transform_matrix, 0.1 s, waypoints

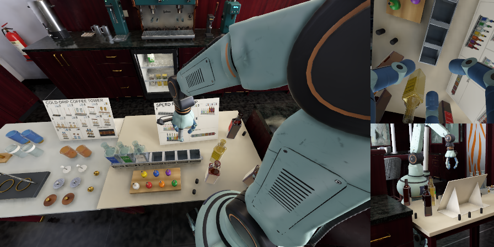R 348 54 1075, 0 2 -100, 83 -55 -1, 48, tips 0 -32 146, 28 16 147, -28 16 146. Base. Camera 40 179 1552, 58 -26 -77, -41 -91 0
matrix: 0.554 0.832 -0.001 0.348 0.832 -0.554 0.016 0.054 0.013 -0.010 -1.000 1.075; gripper: 0.048; thumb: 0.000 -0.032 0.146; index: 0.028 0.016 0.147; middle: -0.028 0.016 0.146
base: 0.000 0.000 0.000

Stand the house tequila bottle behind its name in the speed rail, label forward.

matrix: 0.602 0.798 -0.003 0.336 0.798 -0.602 0.008 0.021 0.004 -0.007 -1.000 1.076
